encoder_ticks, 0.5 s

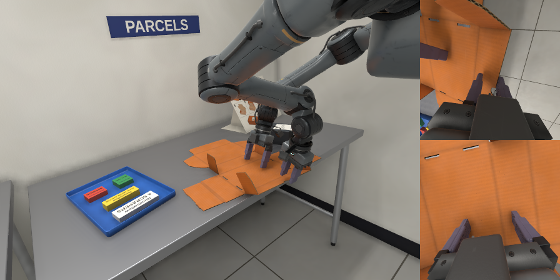R joints 71 7 -116 51 -41 15 52, 557 -22 19, 0 35 -94, 100 0 0, 93. L joints 64 9 -109 98 -69 -45 87, 357 -2 45, 30 0 -95, -95 1 -30, 33. Torso joints 525. Base. Camera -153 585 490, 81 -46 -36, -52 -85 -9
2859,2130,726,2627,1585,2224,2634,93,2781,2147,806,3160,1259,1532,3041,33,525,0,0,2048

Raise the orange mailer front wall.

2855,2133,726,2633,1589,2213,2637,94,2845,2161,879,3092,1226,1707,2958,32,522,0,0,2048
